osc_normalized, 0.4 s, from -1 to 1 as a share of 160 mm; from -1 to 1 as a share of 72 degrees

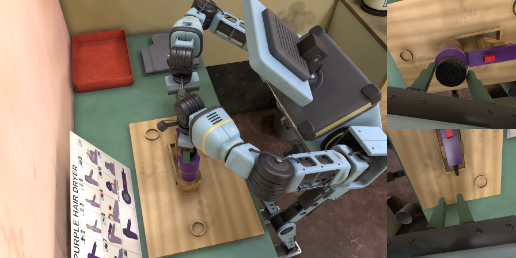R 468 -192 235, 0 -1 -100, 100 -8 0, 22. L 506 7 210, 1 0 -100, -48 -88 -1, 63. Base. Camera 711 700 1183, -20 -61 -76, -95 30 0

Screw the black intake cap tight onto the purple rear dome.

[0.000, 0.000, 0.000, 0.000, 0.000, 0.000, 0.59, 0.006, 0.003, -0.003, -0.005, -0.001, 0.638, -0.14, 0.000, 0.000, 0.000]
